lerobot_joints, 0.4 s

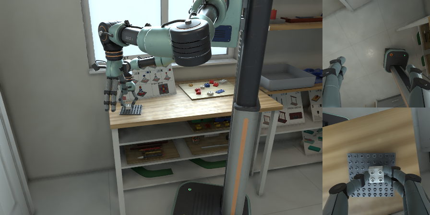R joints 28 -6 50 3 -79 -13, 541 -148 44, -3 14 -99, 97 26 1, 25, tips 0 -21 145, 12 21 147, -12 21 146. L joints -8 79 126 77 -90 125, 369 396 335, 0 0 -100, 0 -100 0, 126, tips 0 75 145, 12 -74 147, -12 -74 147. Torso joints 853. Base. Camera 14 1215 717, 21 -88 -43, -97 -23 -1
{"right_j1.pos": 27.7, "right_j2.pos": -5.9, "right_j3.pos": 49.9, "right_j4.pos": 2.8, "right_j5.pos": -78.9, "right_j6.pos": -12.6, "right_grip.pos": 20, "right_thumb_x.pos": 0.0, "right_thumb_y.pos": -21.1, "right_thumb_z.pos": 144.6, "right_index_x.pos": 11.5, "right_index_y.pos": 20.9, "right_index_z.pos": 146.5, "right_middle_x.pos": -11.5, "right_middle_y.pos": 20.8, "right_middle_z.pos": 146.5, "left_j1.pos": -8.0, "left_j2.pos": 79.4, "left_j3.pos": 125.9, "left_j4.pos": 76.8, "left_j5.pos": -89.7, "left_j6.pos": 125.2, "left_grip.pos": 100, "left_thumb_x.pos": 0.0, "left_thumb_y.pos": 75.2, "left_thumb_z.pos": 145.4, "left_index_x.pos": 11.5, "left_index_y.pos": -74.1, "left_index_z.pos": 146.5, "left_middle_x.pos": -11.5, "left_middle_y.pos": -74.1, "left_middle_z.pos": 146.5, "t1.pos": 852.8, "forward.pos": 0.0, "left.pos": 0.0, "turn_left.pos": 0.0}

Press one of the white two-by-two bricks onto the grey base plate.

{"right_j1.pos": 24.2, "right_j2.pos": -3.9, "right_j3.pos": 55.2, "right_j4.pos": 5.0, "right_j5.pos": -79.7, "right_j6.pos": -12.0, "right_grip.pos": 8, "right_thumb_x.pos": 0.0, "right_thumb_y.pos": 10.0, "right_thumb_z.pos": 129.5, "right_index_x.pos": 11.5, "right_index_y.pos": -6.2, "right_index_z.pos": 134.5, "right_middle_x.pos": -11.5, "right_middle_y.pos": -6.3, "right_middle_z.pos": 134.5, "left_j1.pos": -7.8, "left_j2.pos": 78.9, "left_j3.pos": 125.7, "left_j4.pos": 76.5, "left_j5.pos": -90.1, "left_j6.pos": 125.0, "left_grip.pos": 100, "left_thumb_x.pos": 0.0, "left_thumb_y.pos": 75.2, "left_thumb_z.pos": 145.4, "left_index_x.pos": 11.5, "left_index_y.pos": -74.1, "left_index_z.pos": 146.5, "left_middle_x.pos": -11.5, "left_middle_y.pos": -74.1, "left_middle_z.pos": 146.5, "t1.pos": 852.8, "forward.pos": 0.0, "left.pos": 0.0, "turn_left.pos": 0.0}
